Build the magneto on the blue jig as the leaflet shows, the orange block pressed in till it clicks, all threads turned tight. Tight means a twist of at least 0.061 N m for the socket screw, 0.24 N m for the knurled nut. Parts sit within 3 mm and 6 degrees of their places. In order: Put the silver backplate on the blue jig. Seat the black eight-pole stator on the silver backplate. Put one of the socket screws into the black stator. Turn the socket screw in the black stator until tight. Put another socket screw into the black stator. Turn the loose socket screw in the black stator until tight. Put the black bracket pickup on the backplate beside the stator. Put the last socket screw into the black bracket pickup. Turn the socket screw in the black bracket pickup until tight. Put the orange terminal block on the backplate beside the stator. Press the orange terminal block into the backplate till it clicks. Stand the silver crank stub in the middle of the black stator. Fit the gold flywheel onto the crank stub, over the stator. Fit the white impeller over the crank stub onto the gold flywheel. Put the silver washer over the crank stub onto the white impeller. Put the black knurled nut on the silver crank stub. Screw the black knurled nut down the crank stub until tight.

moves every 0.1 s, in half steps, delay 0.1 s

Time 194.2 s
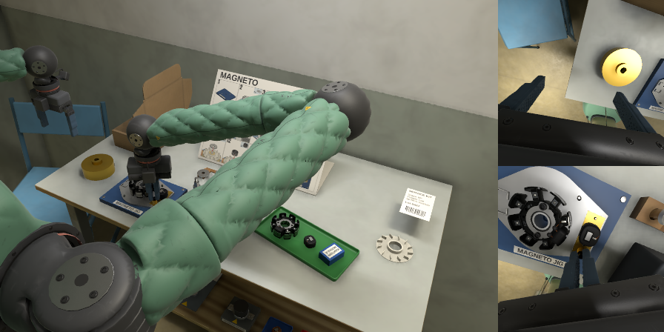C536 R438698475500600500598500481007e547601428 L359673523500600500590500457110e244619472

R500500497500612500500
R500500497500610500500
R500500497501610501500e496508504
R500500497500610500500
R500500497500612500500
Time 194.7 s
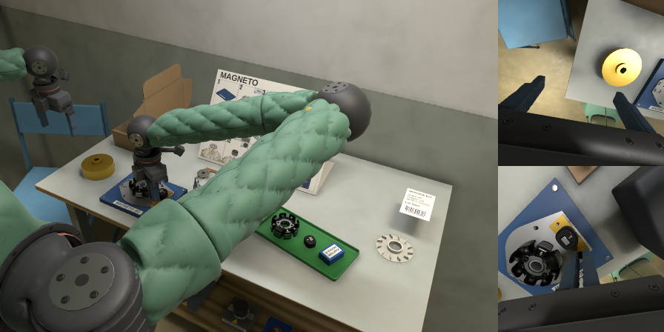C536 R438698475500600499534499406007e548601428 L359674523500600500590500457110e244620471

R500500497501610499500e497508506
R500500497501610499500
R500500497501610501500e496504504
R500500497501610501500
R500500497500610500500
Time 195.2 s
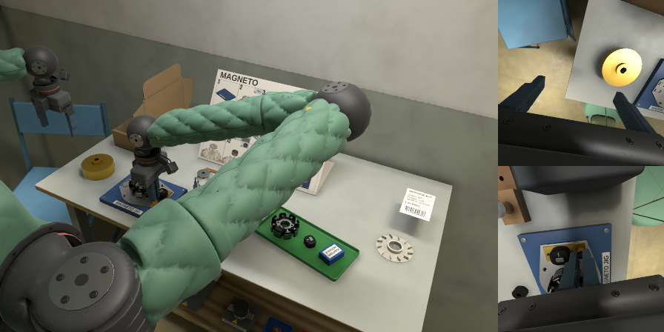C536 R438698474500600500438500422007e548601428 L359674523500600500590500457110e244619471

R500500497500610500500
R501500499500612500500e498510504
R501500499500610500500
R501500499501612499500e493502507
R500500497501612499500
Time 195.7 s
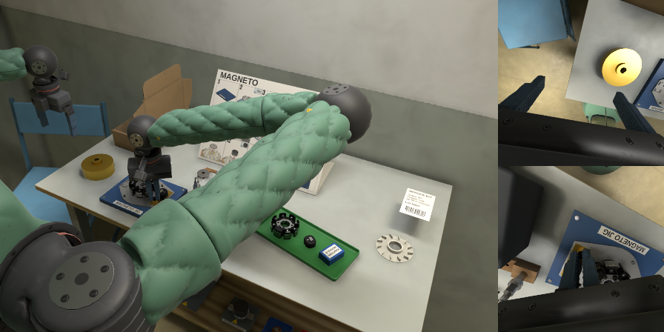C536 R438698474500600500400500504007e548601428 L359674523500600500590500457110e244619471

R500500497500610500500
R500500497500612500500e497510506
R500500497500610500500
R500500497500608500500e498510504
R500498497500608500500
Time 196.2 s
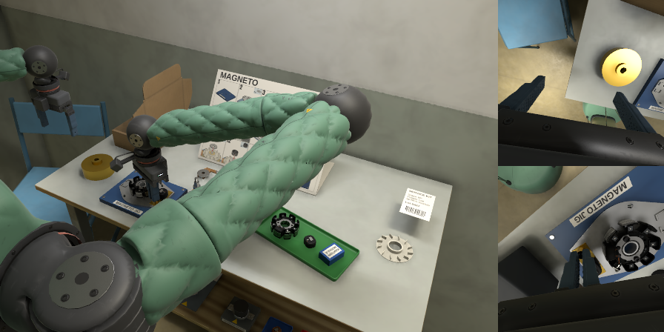C536 R438698474500600500451500587007e548602428 L360674523500600500590500457110e244619472

R501498499500608500500e494504505
R501498499500578500500
R500498497500536500500
hold
hold
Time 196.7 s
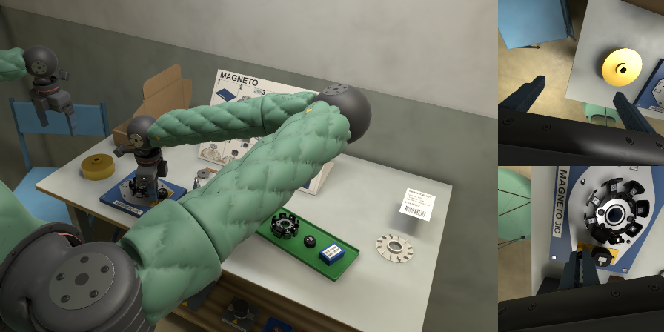C536 R438698475500600500505500600007e548602428 L359673523500600500590500457110e244619471

R500498497500498500510
R500498497500500500506
R500498497500500500500
hold
R501500499500498500500
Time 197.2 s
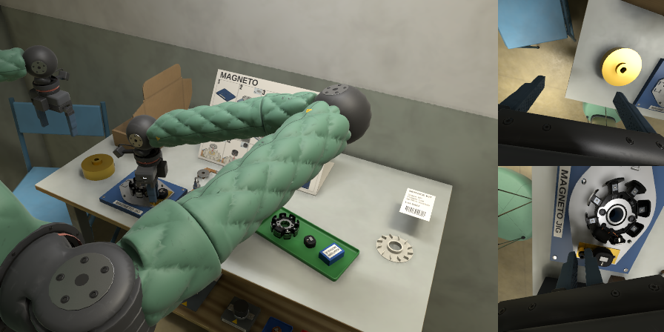C536 R438698474500600500504500600013e548602428 L359674523500600500590500457110e244619471

R501498499500466500500
R501496499500422500500
R501496499501396501500e496506504
R502496496501386501500
R502496496500390500500e494504505
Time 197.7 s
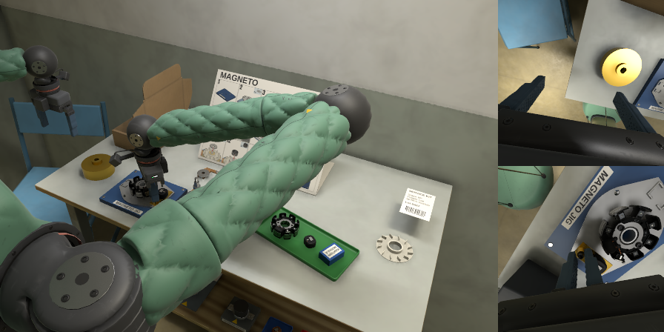C536 R438698474500600500432500573013e548602427 L359674523500600500590500457110e244619472

R500498497500390500500
R500498500500388500500e493502507
R501498499501386501500
R500496497501388501500
R502496496500390500500e494500505
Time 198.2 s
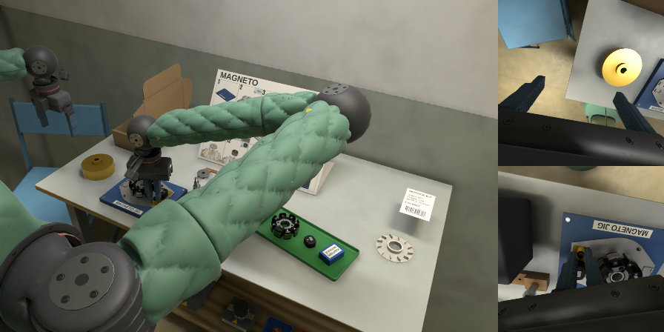C536 R438698475500600500402500479013e548602427 L359673523500600500590500457110e244620471

R500498497500388500500
R500498497500386500500
R501498499500386500500e498508504
R501498499501388501500
R500498497501388501500e496502504
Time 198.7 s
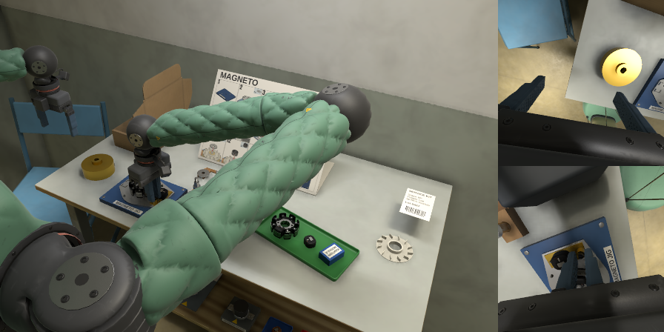C536 R438698475500600500471500404013e548602428 L359674523500600500590500457110e244619472

R500498497500390500500
R500496497500390500500
R501496499500388500500e494502505
R501498499500386500500
R500498497500386500500
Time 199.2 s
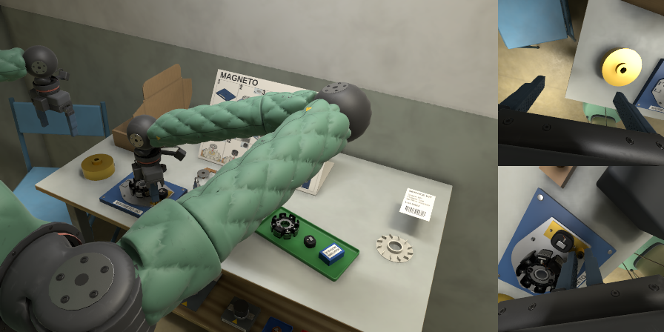C536 R438698475500600500567500426013e548601428 L359674523500600500590500457110e244619471

R500498497500386500500e498506504
R500496497500386500500
R500496497500388500500e494502505
R500498497500388500500
R501498499500390500500
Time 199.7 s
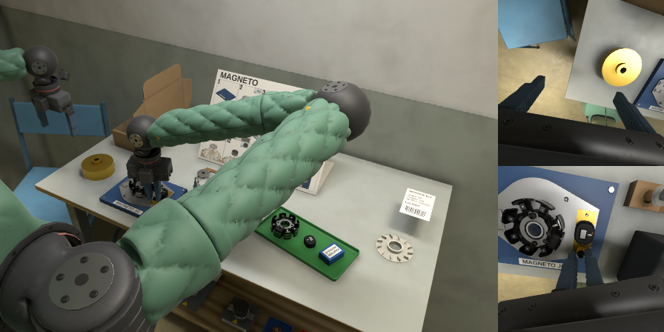C536 R438698474500600500599500510013e547601428 L359674523500600500590500457110e244619471

R501498499500386500500e498504504
R501498499500388500500
R499496499500410500500
R500498500501452501500
hold
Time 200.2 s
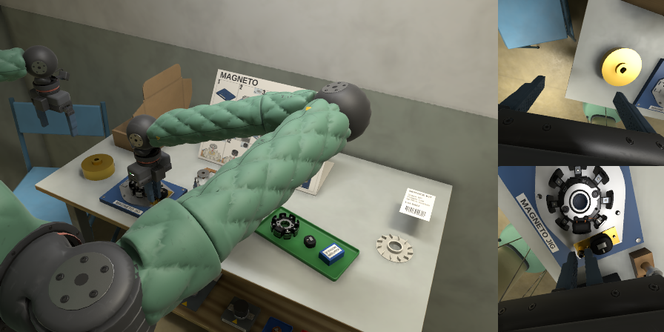C536 R438698475500600500559500581013e548601428 L359674523500600500590500457110e244619471

hold
hold
R500498497500500500487
hold
R500498497
hold
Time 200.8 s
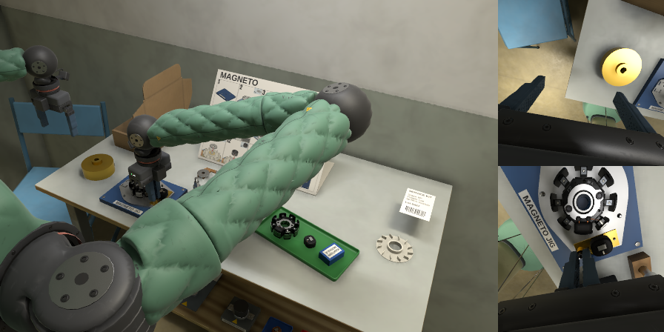C536 R438698475500600500558500581007e548601428 L359673523500600500590500457110e244619471

R500498497500522500500e494500505
R500498497500566500500
R500498497500600500500
R500498497500608500500e493506507
R500498497500612500500
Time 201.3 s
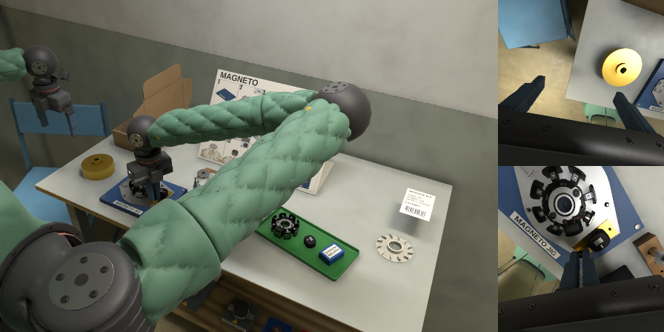C536 R438698474500600500595500531007e548601428 L360674523500600500590500457110e244619471

R500498497500612500500
R500498497500612500500e498508504
R500498497500610500500
R500498497500612500500e498504504
R500498497500614500500
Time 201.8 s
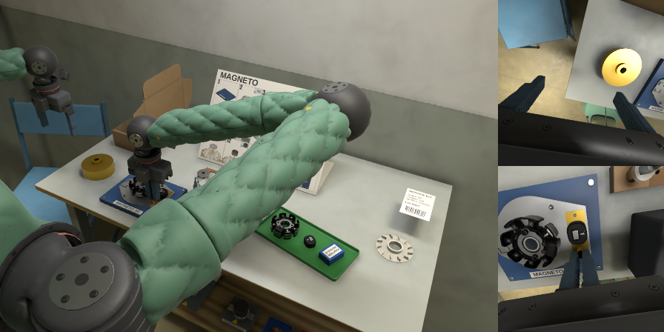C536 R438698475500600500581500442007e548601428 L359673523500600500590500457110e244619471

R500498497500610500500
R502498496500612500500e494508505
R502498496500614500500
R502498496500612500500e494508505
R500498497500614500500
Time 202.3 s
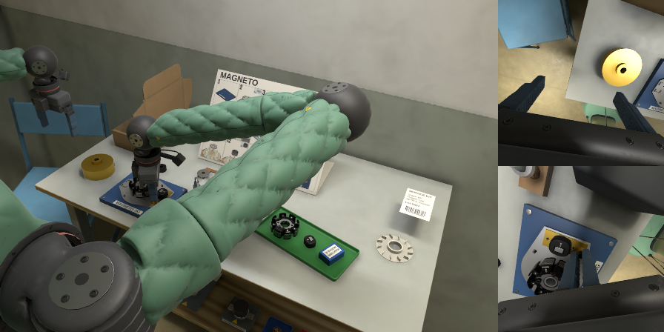C536 R438698474500600500480500402007e548601428 L359674523500600500590500457110e244619471

R500498497500610500500e498506504
R500498497500612500500
R502498496500612500500e494506505
R502498496500612500500
R502498496500610500500
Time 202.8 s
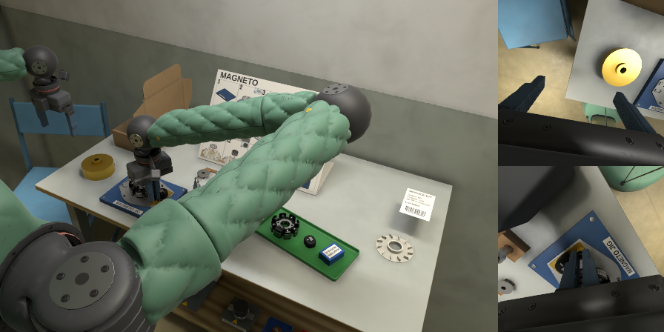C536 R438698475500600500409500459007e548602428 L359674523500600500590500457110e244619471

R500498497500610500500e497510506
R500498497500614500500
R500498497500612500500e493504507
R500498497500612500500
R500498497500614500500
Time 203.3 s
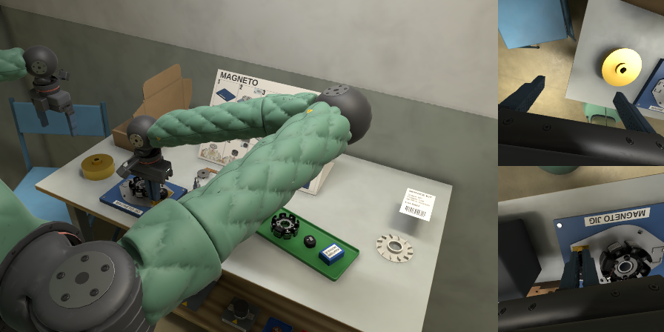C536 R438698475500600500418500557007e548602428 L360674523500600500590500457110e244619471

R500498497500612500500e498510504
R500498497500614500500
R500498497500600500500e498506504
R500498497500562500500
hold
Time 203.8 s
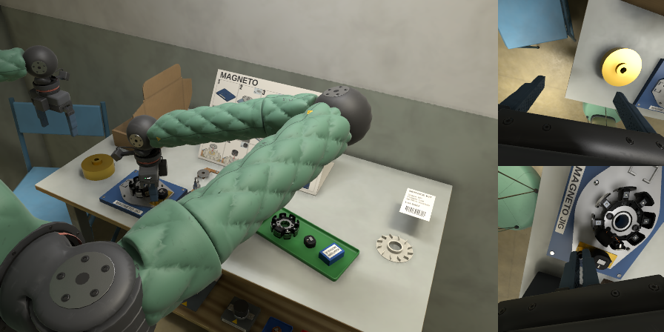C536 R438698474500600500501500600007e548603428 L360673523500600500590500457110e244619471

hold
R500498497500500500510
R500498497500500500506
hold
hold
